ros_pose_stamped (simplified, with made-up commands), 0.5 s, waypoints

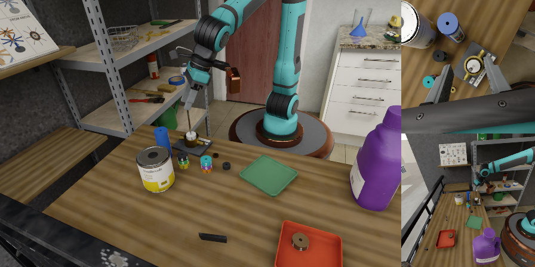R 607 -298 183, 23 -38 -90, -86 -52 0, 48. Camera 1254 -1 542, -76 -31 -57, -31 95 -9
pose: {position: {x: 0.6067, y: -0.2983, z: 0.1826}, orientation: {x: 0.848, y: -0.479, z: 0.198, w: 0.113}}
gripper: {position: 0.0483}

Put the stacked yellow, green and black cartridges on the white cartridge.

pose: {position: {x: 0.6975, y: -0.2903, z: 0.1635}, orientation: {x: 0.848, y: -0.479, z: 0.199, w: 0.114}}
